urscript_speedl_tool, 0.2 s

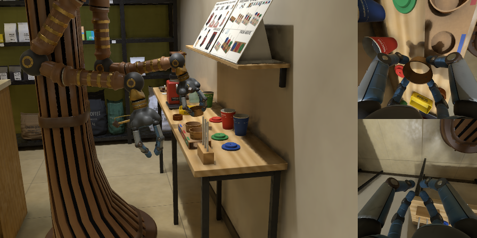R -114 509 1330, 23 96 -15, 58 -1 82, 25, tips 0 -22 179, 23 0 179, 0 23 179, -23 0 179. L 87 474 1861, 35 93 9, -55 28 -78, 68, tips 0 44 178, 44 1 178, 0 -43 178, -44 1 178. Base. Camera 578, 0 27 96, 100 2 0

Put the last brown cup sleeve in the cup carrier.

speedl(in_tool([0.000, 0.000, 0.000, 0.00, 0.00, 0.00]), a=5) # right
rq_move(221) # right
set_thumb([0.000, 0.000, 0.000]) # right
set_index([0.000, 0.000, 0.000]) # right
set_middle([0.000, 0.000, 0.000]) # right
set_ring([0.000, 0.000, 0.000]) # right
speedl(in_tool([0.023, 0.203, -0.036, -0.26, -0.15, -0.09]), a=5) # left
rq_move(187) # left
set_thumb([0.000, 0.006, 0.005]) # left
set_index([0.000, 0.000, 0.000]) # left
set_middle([0.000, 0.000, 0.000]) # left
set_ring([-0.006, 0.001, 0.000]) # left
set_base([0.000, 0.000, 0.00])
